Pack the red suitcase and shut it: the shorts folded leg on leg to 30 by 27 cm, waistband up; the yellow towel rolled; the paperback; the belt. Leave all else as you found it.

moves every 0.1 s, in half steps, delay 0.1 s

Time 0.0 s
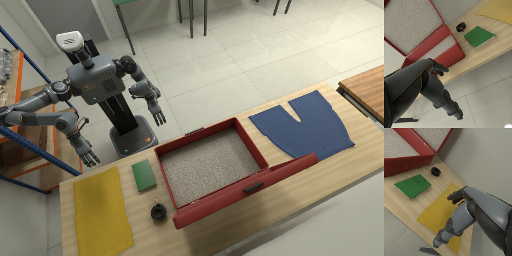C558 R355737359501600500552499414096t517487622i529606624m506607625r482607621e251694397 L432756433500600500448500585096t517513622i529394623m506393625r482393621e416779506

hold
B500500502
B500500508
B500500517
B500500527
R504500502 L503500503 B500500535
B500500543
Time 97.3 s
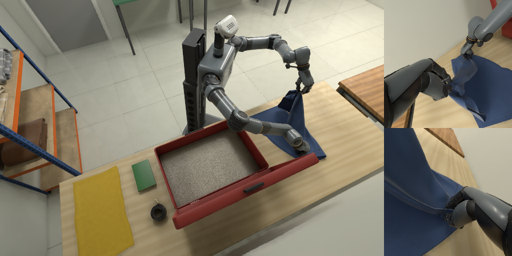C558 R661785381500600500600500498000t516543622i524557625m506557624r487552621e554703386 L659726454500600500452500588000t518455620i525440625m506441625r487447621e639712560

R485500490 L490498487500504500500 B502500514
R478500482500504500500 L489498483500504500500 B502500515
R474500478500506500500e482488492 L486500477500504500500 B502500517
R470500474500506500500 L484500474500506500500 B502500519
R468498472500506500500 L482498473500506500500 B502500520
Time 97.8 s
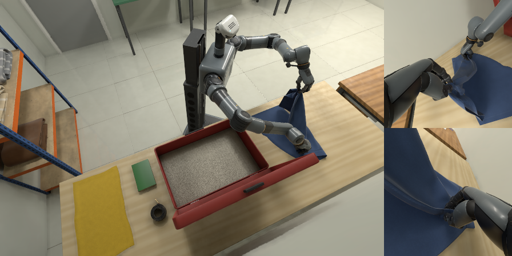C558 R664785384500600500600500500000t516543622i524557625m506557624r487552621e557701385 L660726457500600500450500586000t518455620i525440625m506441625r487447621e638712562

R465500469500506500500 L484498471500506500500 B502500521
R461500468500508500500 L480500467500508500500 B503500522
R458500465500508500500 L480500464500508500500 B503500523
R459500462500508500500 L480500464500508500500 B503500523
R457500461500508500500 L478498463499508499500 B503500524
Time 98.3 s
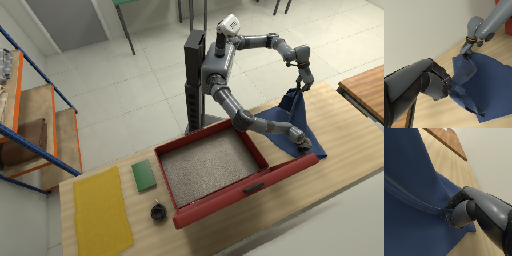C558 R665785386500600500600500501000t516543622i524557625m506557624r487552621e559699383 L661726459500600501449499586000t518455620i525440625m506441625r487447621e636712563

R456500459500510500500 L477498461499508499500 B503500524
R454500461501510501500 L478500460500510500500 B502500524
R454500461501508501500 L477500458500510500500 B502500524
R454500458500508500500 L477500458500510500500 B503500523
R456500459500510500500 L477498461500508500500 B503500523
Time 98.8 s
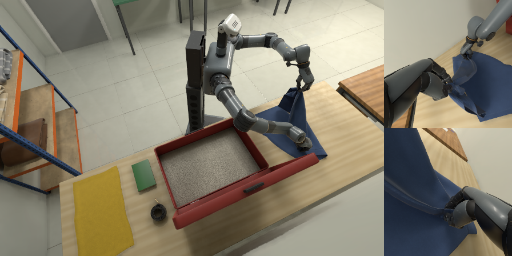C558 R666785387500600500600500502000t516543622i524557625m506557624r487552621e560698382 L661726460500600500448500586000t518455620i525440625m506441625r487447621e633711563

R457500461500510500500 L480498461500508500500 B503500521
R457500461499508501500e465484495 L480500461499508499500 B502500520
R459500462499508501500e468486495 L478500463499508499500 B502500519
R461500465500508500500 L481498466500508500500 B502500518
R463502466500508500500 L482498467500508500500 B502500516
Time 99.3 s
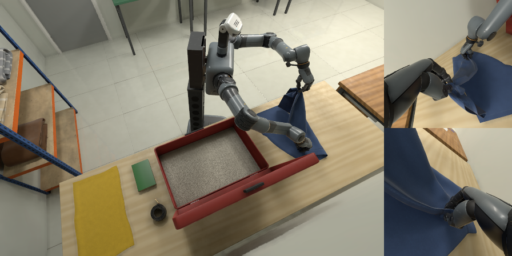C558 R665785386500600499600500501000t516543622i524557625m506557624r487552621e561695383 L661726459500600500448500586000t518455620i525440625m506441625r487447621e631710562

R467500468500506500500 L485500470500508500500 B502500514
R471500470501506501500 L484498471500506500500 B502500512
R472500474501506501500 L485498476500506500500 B501500510
R477500478500504500500 L489500480 B501500507
R479500481500504500500 L492500483499504499500e500494492 B501500505
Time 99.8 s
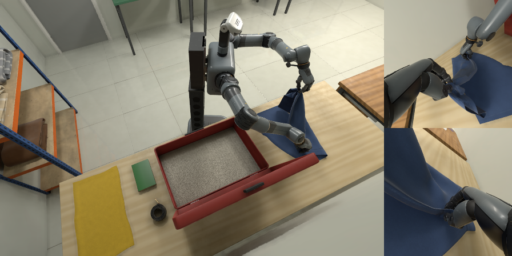C558 R664785384500600500600500500000t516543622i524557625m506557624r487552621e560694383 L660726457500600501450499587000t518455620i525440625m506441625r487447621e629709561

R486500485500504500500 L493500484 B500500503
R489500488 L495500489500502500500
R490500493500502500500 L495498491
R492500494 L496498496500502500500
R496500496 L499498496
